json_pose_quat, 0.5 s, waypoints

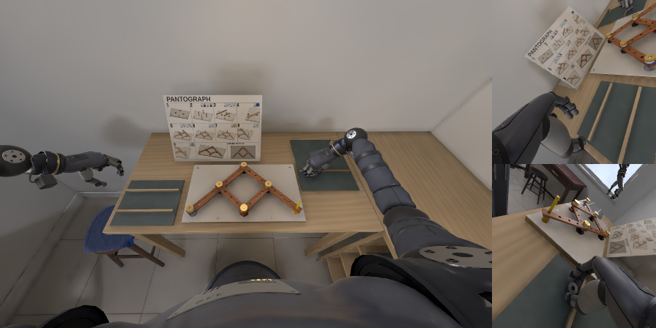R 485 -367 26, 0 0 -100, 1 100 0, 15, tips 15 32 124, 24 62 125, 6 63 126, -10 40 61, -21 40 55. L 502 413 151, 0 0 -100, -74 68 0, 41, tips 15 -19 124, 24 -75 125, 6 -75 125, -10 -40 65, -21 -39 59. Base. Head -9 53. Camera 124 -11 640, 60 -9 -80, -15 -99 0
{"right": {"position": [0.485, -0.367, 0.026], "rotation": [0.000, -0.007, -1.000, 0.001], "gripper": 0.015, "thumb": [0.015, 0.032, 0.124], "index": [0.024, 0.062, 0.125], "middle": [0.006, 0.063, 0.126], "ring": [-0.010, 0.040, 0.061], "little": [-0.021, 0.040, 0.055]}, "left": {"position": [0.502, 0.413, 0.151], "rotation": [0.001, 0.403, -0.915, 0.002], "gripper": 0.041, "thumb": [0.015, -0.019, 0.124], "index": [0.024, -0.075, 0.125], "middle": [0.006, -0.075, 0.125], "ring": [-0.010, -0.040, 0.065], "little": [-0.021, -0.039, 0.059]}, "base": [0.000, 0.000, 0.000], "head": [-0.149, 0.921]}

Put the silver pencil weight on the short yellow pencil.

{"right": {"position": [0.485, -0.367, 0.046], "rotation": [0.000, -0.002, -1.000, 0.001], "gripper": 0.001, "thumb": [0.016, 0.052, 0.117], "index": [0.023, 0.053, 0.122], "middle": [0.006, 0.051, 0.120], "ring": [-0.009, 0.041, 0.057], "little": [-0.021, 0.041, 0.052]}, "left": {"position": [0.501, 0.413, 0.151]}, "base": [0.000, 0.000, 0.001]}
